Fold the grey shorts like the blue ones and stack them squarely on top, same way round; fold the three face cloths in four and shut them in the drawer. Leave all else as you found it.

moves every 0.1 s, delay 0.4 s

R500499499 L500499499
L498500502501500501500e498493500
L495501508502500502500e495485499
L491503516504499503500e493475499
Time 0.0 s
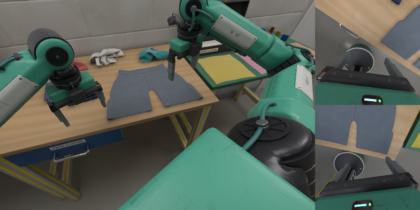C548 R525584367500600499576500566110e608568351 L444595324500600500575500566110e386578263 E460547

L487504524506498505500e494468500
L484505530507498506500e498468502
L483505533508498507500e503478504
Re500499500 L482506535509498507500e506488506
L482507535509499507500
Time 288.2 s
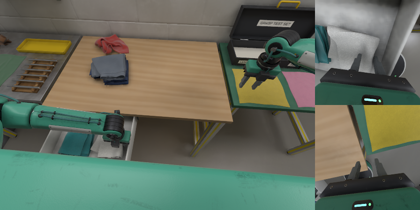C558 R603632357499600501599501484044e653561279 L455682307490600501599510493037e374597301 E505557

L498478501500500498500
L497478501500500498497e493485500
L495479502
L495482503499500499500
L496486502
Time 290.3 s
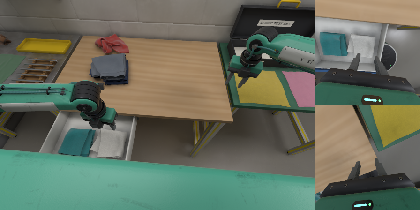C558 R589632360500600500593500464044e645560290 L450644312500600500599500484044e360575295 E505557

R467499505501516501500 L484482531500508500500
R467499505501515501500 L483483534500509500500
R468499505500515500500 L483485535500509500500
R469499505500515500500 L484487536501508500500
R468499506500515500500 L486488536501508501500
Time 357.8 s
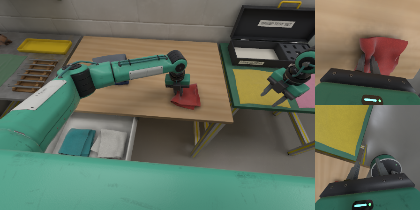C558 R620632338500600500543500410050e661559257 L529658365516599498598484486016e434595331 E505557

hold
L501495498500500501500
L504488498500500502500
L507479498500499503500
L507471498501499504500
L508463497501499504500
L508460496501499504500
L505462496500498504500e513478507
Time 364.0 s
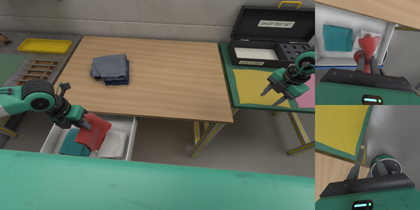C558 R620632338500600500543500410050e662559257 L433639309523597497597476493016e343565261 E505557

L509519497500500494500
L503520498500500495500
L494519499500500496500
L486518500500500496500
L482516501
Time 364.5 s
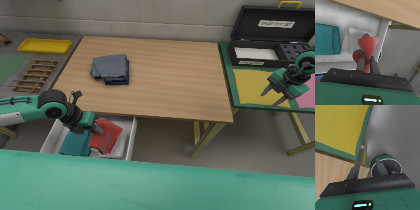C558 R620632338500600500543500410050e662559257 L442648307534594497594465493016e345570267 E505557

L481515501500500499500
L479514501
L478512501
L478510501
L477508501
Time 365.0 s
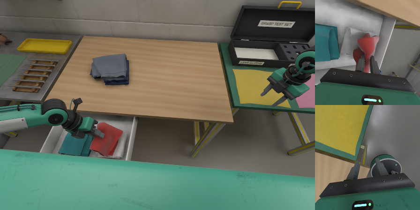C558 R620632338500600500543500410050e662559257 L439659308541591497591459493016e345570264 E505557

L476506501
L476505501
L476505501
L476505501
L475505502
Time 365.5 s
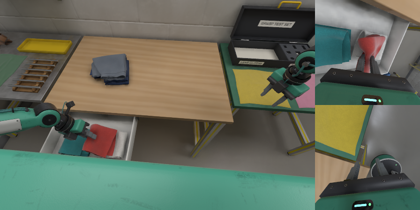C558 R620632338500600500543500410050e662559257 L427665308541591497591459493016e343567259 E505557

L476506502500500501500
L476506501500500502500
L476507501500500502500
L476507501500500503500
L477508501500500503500
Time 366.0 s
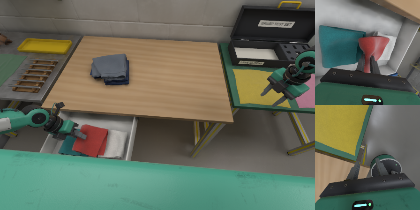C558 R620632338500600500543500410050e662559257 L414668309541591497591459493016e342563255 E505557

L477510502501500504500
L478512501501500506500
L480513501501500507500
L482512501501500506500
L486510501500500505500
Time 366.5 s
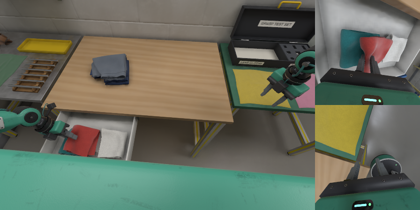C558 R620632339500600500543500410050e662559257 L401672310537593497592463493016e342561253 E505557

L491507500500500504500
L495504500
hold
hold
L500499499
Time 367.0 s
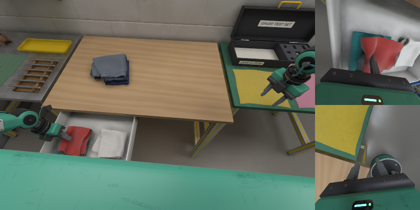C558 R620632339500600500543500410050e662559257 L391679311528596497596472492016e342563254 E505557

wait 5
L499500500501500503508
L497500500501500506521
L494499500501500510500
L492498501501500512507
L493494501502500512500
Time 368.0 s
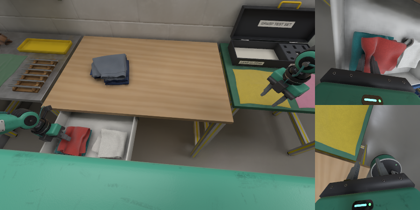C558 R620632338500600500543500410050e662559257 L390680311527596497596473492016e342563254 E505557

L494489500502500510500
L496482499501500508500
L498477499500499506500
L501475499
L504476498500500501500
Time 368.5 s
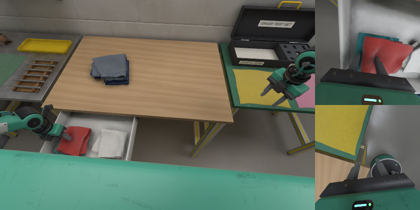C558 R620632338500600500543500410050e662559257 L387679312510599499599490492044e342563254 E505557

L506478497
L509479497
L511480496500500501500
L511482496
L510486497
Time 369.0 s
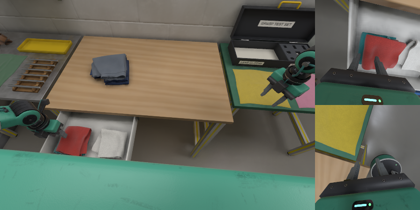C558 R620632338500600500543500410050e662559257 L387668312501600500600499493044e341559251 E505557

L507490497
L504495498
hold
hold
hold
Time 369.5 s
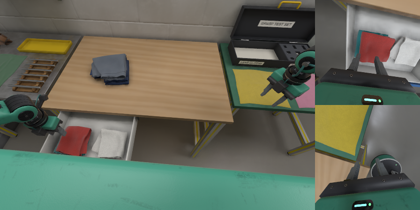C558 R620632339500600500543500410050e662559257 L392658310500600500600500492044e341556249 E505557

L499498497501503500500
L498496495502505501503
L497494493503508501500
L496494492504511501495
L495493490504513501500
L495493489505514501500e500490483
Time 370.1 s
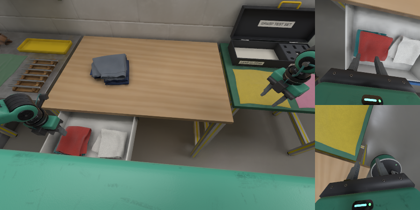C558 R620632338500600500543500410050e662559257 L393657310500600501600500491044e341555248 E505557

L495493489505514501500
L496494490505514501500
L496495488505514501500
L496495488505514501500
L496496488505514501503
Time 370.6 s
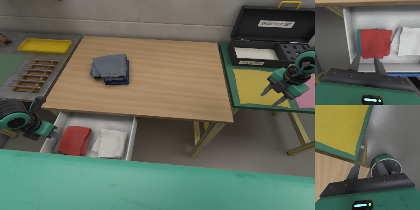C558 R620632339500600500543500410050e662559257 L391654305499600507596503471042e341550241 E505557

L497497488505514501500
L498498488505514502496
L498499487505514502500
L498499487506513503500
L497499487507513504500
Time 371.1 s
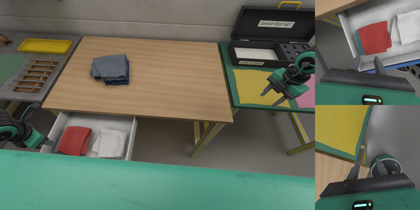C558 R620632339500600500543500410050e662559257 L389652300500599517585509448043e342542233 E505557

L498499488507513504500
L498500487507512504500
L498500487507512504503
L498500487507513504500
L498501486506513504495
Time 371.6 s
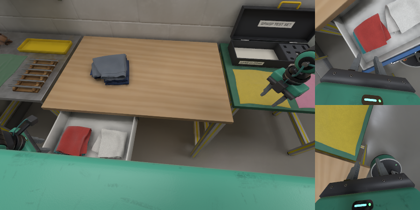C558 R620632339500600500543500410050e662559257 L387651294500596527568519430039e344535227 E505557

L498502486506513504500
L499502487506512504500
L499502488506511503500e504502479
L499502490505508502500
L499501492504505502500
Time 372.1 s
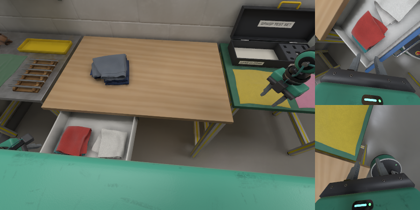C558 R620632339500600500543500410050e662559257 L386652287501592538548533419037e346531220 E505557

L500501495502503501500
hold
hold
hold
L501501495502502501500
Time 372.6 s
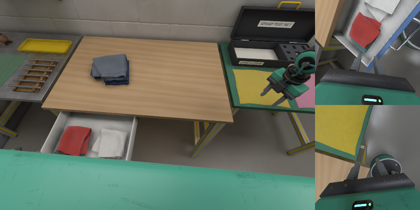C558 R620632339500600500543500410050e662559258 L386653282503588547532543416037e348532211 E505557

L502502490504503502500
L502502489505504502500
L502503488505504501500
L502504488504504502500
L502503489504503502500
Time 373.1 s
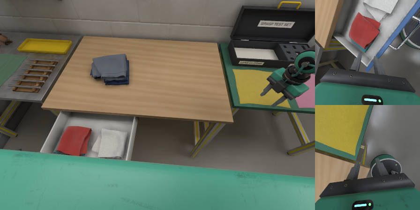C558 R620632339500600500543500410050e662559257 L386654281504588548529545416037e349533209 E505557

L502502493503502501500
hold
hold
hold
hold
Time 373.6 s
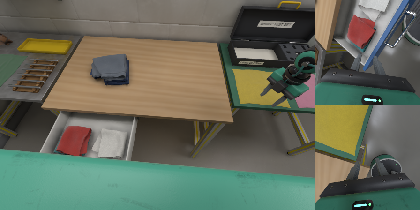C558 R620632339500600500543500410050e662559258 L387655275504584555522553418037e353538197 E505557

L501502494501501501503
L502504489502503502500
L503505487503503502494
L503505487503503501500
L503505488503503502500
